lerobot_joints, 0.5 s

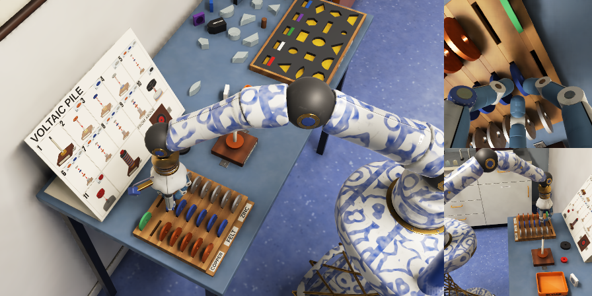R joints -39 57 2 66 -2 56 84, 514 380 51, 0 0 -100, 74 -67 0, 13, tips 0 -14 147, 13 8 147, -13 7 147. Torso joints 570. Base. Camera -32 725 1171, 42 -40 -82, -69 -72 0
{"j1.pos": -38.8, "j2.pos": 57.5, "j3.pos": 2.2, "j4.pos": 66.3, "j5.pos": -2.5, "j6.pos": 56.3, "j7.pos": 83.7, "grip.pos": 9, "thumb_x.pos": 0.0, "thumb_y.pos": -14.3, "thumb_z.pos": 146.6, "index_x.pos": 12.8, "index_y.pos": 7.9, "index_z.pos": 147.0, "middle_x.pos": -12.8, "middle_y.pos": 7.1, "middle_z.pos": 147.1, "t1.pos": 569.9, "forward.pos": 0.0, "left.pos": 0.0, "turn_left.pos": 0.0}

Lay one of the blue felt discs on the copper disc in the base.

{"j1.pos": -38.9, "j2.pos": 58.1, "j3.pos": 2.1, "j4.pos": 66.3, "j5.pos": -2.4, "j6.pos": 55.7, "j7.pos": 83.7, "grip.pos": 0, "thumb_x.pos": 0.0, "thumb_y.pos": -3.2, "thumb_z.pos": 141.9, "index_x.pos": -2.3, "index_y.pos": -1.4, "index_z.pos": 139.7, "middle_x.pos": 2.4, "middle_y.pos": -0.3, "middle_z.pos": 139.6, "t1.pos": 569.8, "forward.pos": 0.0, "left.pos": 0.0, "turn_left.pos": 0.0}
